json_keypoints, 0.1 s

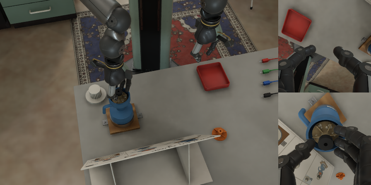R 615 -39 193, 0 0 -100, -97 25 0, 33, tips 0 -26 145, 23 24 146, 0 25 147, -23 24 146. L 487 252 278, 0 0 -100, 71 -70 0, 30, tips 0 25 145, 23 -102 129, 0 -23 147, -23 -102 129. Base. Camera 1291 155 1135, -58 -10 -81, -13 99 -3
{"right": {"points": [614.6, -38.6, 312.8, 640.6, -45.6, 192.9, 589.3, -32.3, 192.7], "thumb": [0.0, -25.9, 144.8], "index": [23.0, 24.4, 146.2], "middle": [0.0, 24.8, 146.6], "ring": [-23.0, 23.9, 146.1]}, "left": {"points": [486.0, 251.6, 397.6, 504.4, 234.0, 277.6, 468.6, 269.4, 277.5], "thumb": [0.0, 24.9, 145.0], "index": [23.0, -102.2, 129.4], "middle": [0.0, -23.2, 146.7], "ring": [-23.0, -102.2, 129.4]}, "base": [0.0, 0.0, 0.000]}

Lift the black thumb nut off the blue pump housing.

{"right": {"points": [614.2, -39.5, 312.8, 634.6, -56.9, 192.9, 594.1, -22.8, 192.8], "thumb": [0.0, -26.8, 145.0], "index": [23.0, 24.2, 146.1], "middle": [0.0, 24.5, 146.6], "ring": [-23.0, 24.2, 146.2]}, "left": {"points": [486.1, 251.4, 397.5, 504.6, 233.6, 277.6, 468.5, 269.4, 277.5], "thumb": [0.0, 24.8, 145.1], "index": [23.0, -102.5, 129.4], "middle": [0.0, -23.5, 146.9], "ring": [-23.0, -102.5, 129.4]}, "base": [-0.1, 0.0, 0.000]}
